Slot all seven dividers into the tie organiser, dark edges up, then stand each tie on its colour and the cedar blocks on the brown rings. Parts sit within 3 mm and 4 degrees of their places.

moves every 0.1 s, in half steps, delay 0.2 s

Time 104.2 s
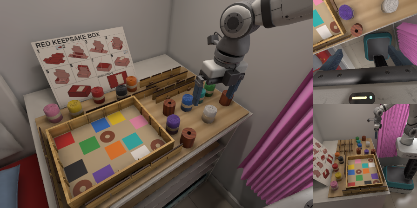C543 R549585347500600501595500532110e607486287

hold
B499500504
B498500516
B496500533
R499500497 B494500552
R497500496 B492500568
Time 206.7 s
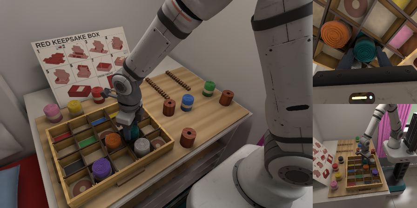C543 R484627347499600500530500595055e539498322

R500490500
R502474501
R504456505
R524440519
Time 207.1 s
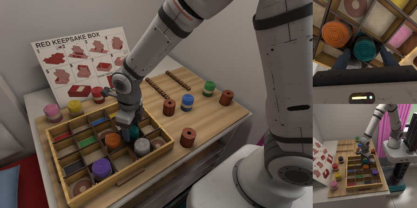C543 R484625347499600500530500595072e541497321

R544436537500500500504
R564456555
R576482566
R582496571
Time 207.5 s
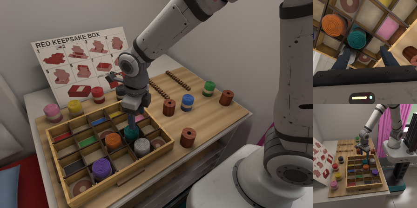C543 R493613354499600500530500595076e553491320

R584500572
R584502572
R584502572
R584502572
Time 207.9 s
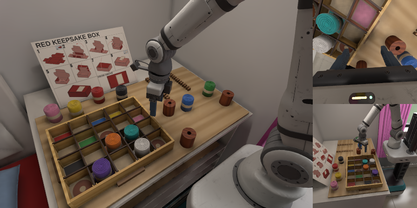C543 R511613369499600500530501595076e561490324

R584504572
R583510574
R579514572
R572518564
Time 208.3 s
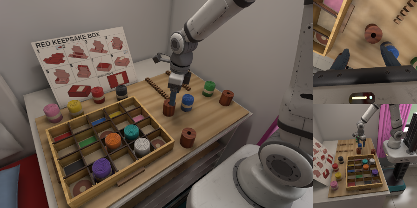C543 R530613385499600500530500595076e567490330

R562520554
R544518537
R524514522
R510508510
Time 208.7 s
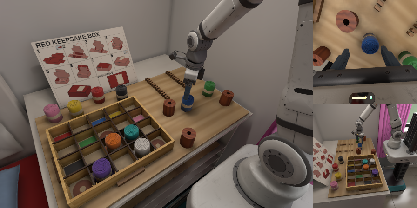C543 R543617396499600500530500595076e570492337

hold
hold
hold
R500512500
R498526499501500498500
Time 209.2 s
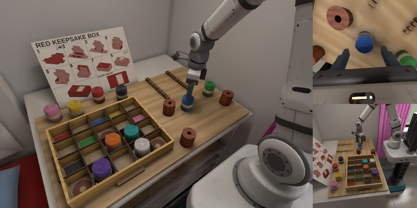C543 R544618397500600500530500595076e570492338

R498536499
R500540500
R500532500
R500520500500500500460
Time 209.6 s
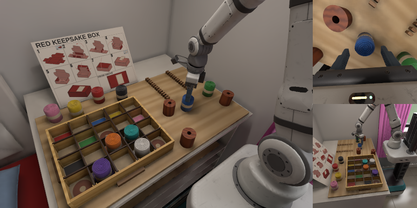C543 R544624397501600501530499595076e568495343

R500510500500500500460
R500506500500500500460
R500502500500500500460
R500500500500498500460
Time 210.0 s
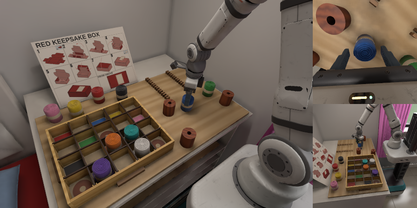C543 R544628397501600501530499595066e567496345

R500500500500500500460
R500500500500500500490
R500500500500500500490
R500500500500500500490
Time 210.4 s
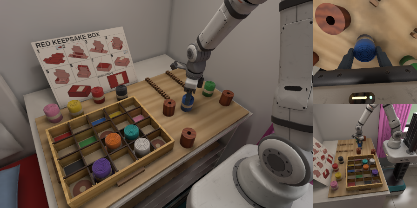C543 R544629397501600500530499595052e566496345

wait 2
R500478500
R498452499
R485426494
R468412487
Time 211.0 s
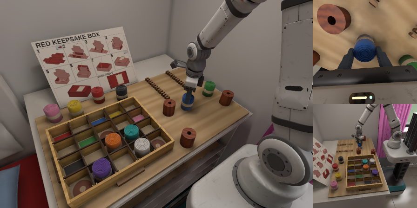C543 R544624397501600501530499595052e568494342

R441422479
R416444471
R400472467
R396490465499500502500
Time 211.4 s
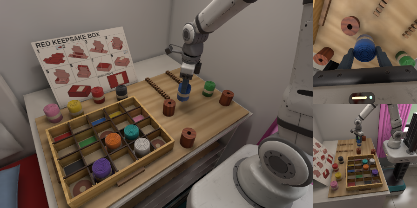C543 R532608393501600501530499595052e568490331

R395498464
R393500463
R393502463
R394502466
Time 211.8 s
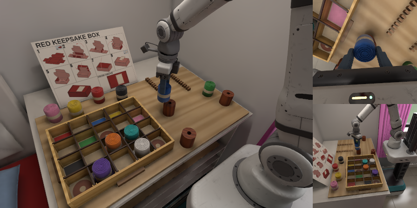C543 R509606385501600501530499595052e559492330

R394502466
R393502463
R393502463
R395504464
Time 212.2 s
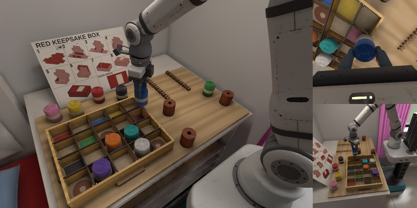C543 R485607378500600500530500595052e547497331

R395508464
R396512465
R406516468
R421520474
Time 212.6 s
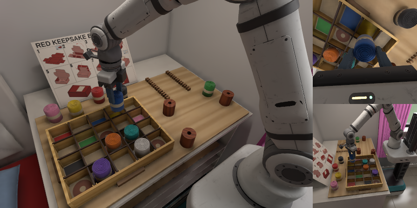C543 R462608370500600500530500595052e533504331

R447518481
R468512487
R487504495
hold
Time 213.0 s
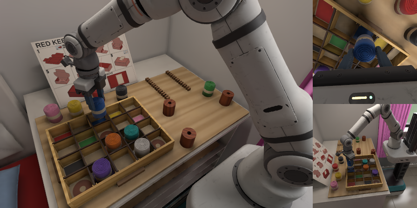C543 R450612366500600500530500595052e524510330

R500500500499500502500
hold
hold
R502512501
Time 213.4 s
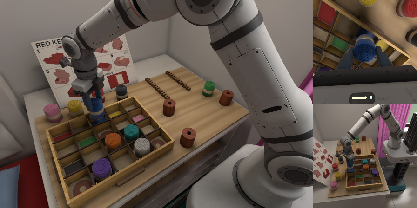C543 R449612365499600500530501595052e524511330

R502530501
R500546500
R500552500
R500546500
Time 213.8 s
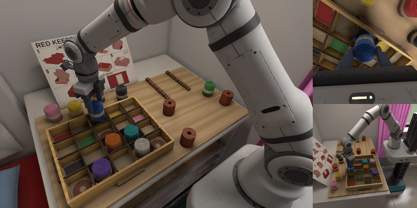C543 R449618366499600500530501595052e522513331

R500534500
R503524499
R500516500
R500508500
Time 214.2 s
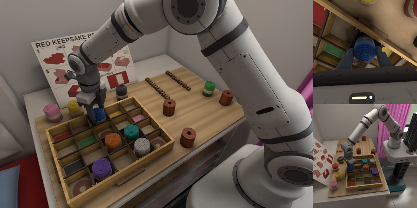C543 R449626366499600500530501595052e519516333

hold
hold
R500502500500500500520
R500500500
R500498500
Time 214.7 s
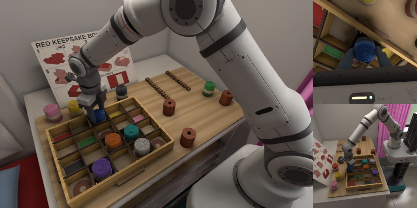C543 R449627366499600500530500595053e519516333

R500490500
R502474501500504500500
R499460506500508500504
R491448529500516500500
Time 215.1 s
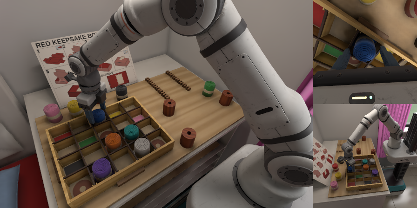C543 R449625366499600500531500595072e520515333

R483448557500522500500
R479468582500524500500
R474490595500520500500
R471504600500518500500
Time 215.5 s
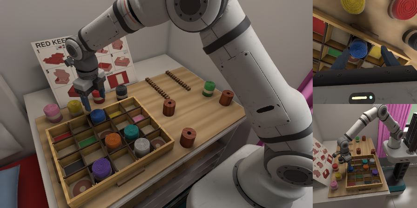C543 R446615377499600500545500590076e520517337

R472508598500520500500
R476510587502522501500
R481510569502522501500
R487510545500516500500
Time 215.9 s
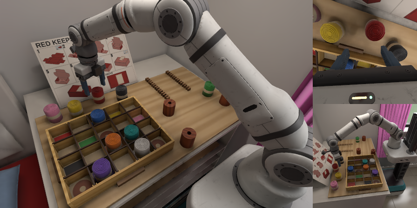C543 R441616398499600500558501582076e515531348

R494506524500510500500
R499502511
hold
hold
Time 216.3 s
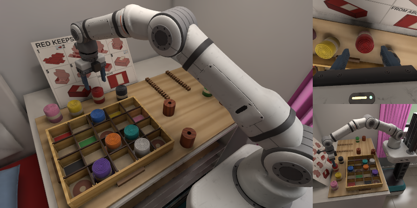C543 R439618404499600500564501577076e513537353

hold
R497512496
R497526496
R499538497
R500540500
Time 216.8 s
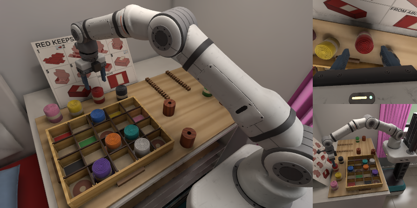C543 R439620404499600500564501577076e513538353

R501532498
R501522498502500501460
R500512500502500501460
R500504500500500500460
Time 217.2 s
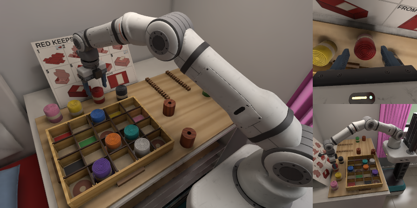C543 R439627404499600500564501577076e512541353

R500502500500500500460
R500500500500500500460
R500498500500500500460
R500498500500500500490
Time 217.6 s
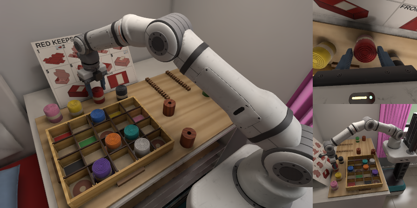C543 R439629404499600500564500577054e512541353

R500498500500500500490
R500498500500500500490
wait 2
R501478498
R500452496
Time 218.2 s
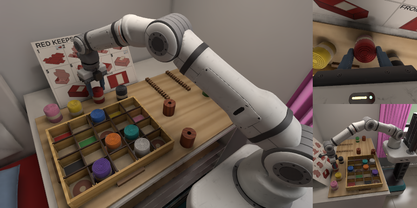C543 R439629404499600500564500577053e511541353

R495424484
R490412467
R482422440
R475444416
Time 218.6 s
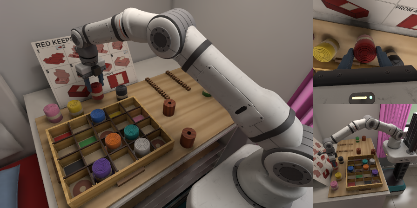C543 R438617402499600500564500577053e513535350

R469470402
R467488396
R468500394
R468502394
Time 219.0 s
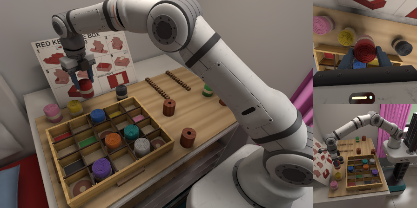C543 R432607383499600501564500577053e512528339

R468508394
R469512397
R473518406
R476518421500502500500
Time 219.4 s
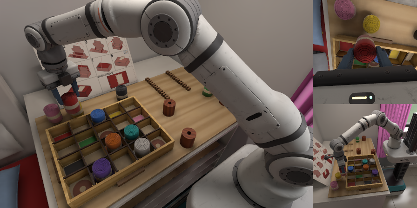C543 R425608361499600500564500577053e509526328

R484516446
R489512469
R496506486
hold
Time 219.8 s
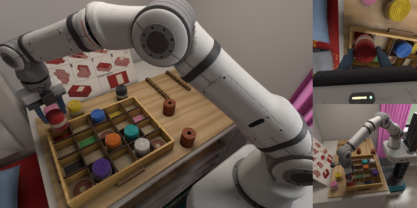C543 R420612346500600501565500576053e506527322

hold
hold
hold
R503514499498498499500
R503532499
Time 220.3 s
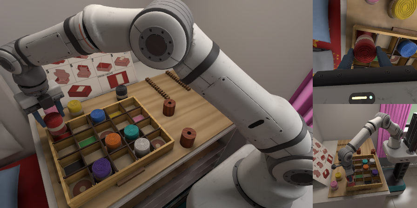C543 R420612345499600500565500576053e506527322

R502548501
R500552500
R500544500
R501534498
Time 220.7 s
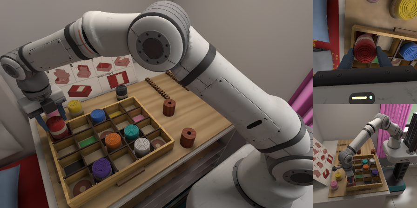C543 R420620345500600499564500577053e504530323

R501524498
R500518500
R500510500
hold
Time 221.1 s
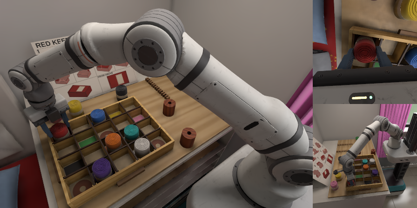C543 R420627344500600500564500577053e503533323

hold
R500500500500500500519
hold
R500496500
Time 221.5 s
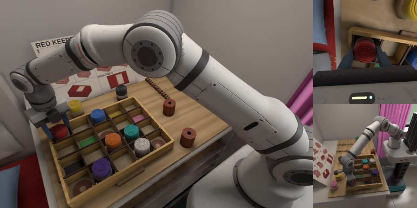C543 R420627344500600500564501577053e503532323

R500490500
R499474502501498503500
R495460509503494506504
R478456533509486512500
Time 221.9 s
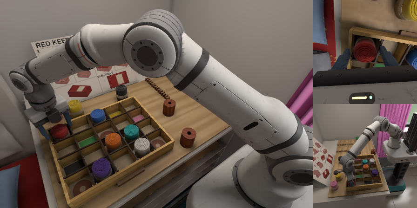C543 R420626345499600500564501577072e504531323

R457464559514480517500
R441482580514480521500
R436494586514480521500
R440498581512482520500
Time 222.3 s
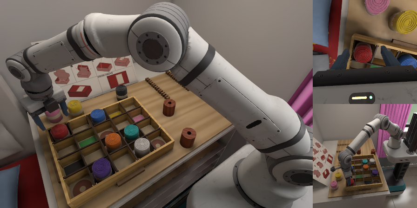C543 R413618354489599507555501583076e504532326

R450498568509484516500
R465498549505488512500
R479500527502494508500
R491500513503498504500
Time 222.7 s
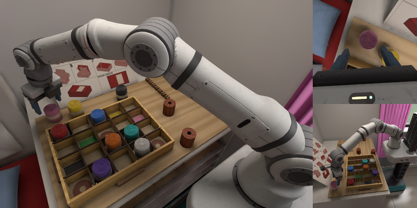C543 R402617370475596512544500590076e501540333

hold
hold
hold
R499512497499500502500
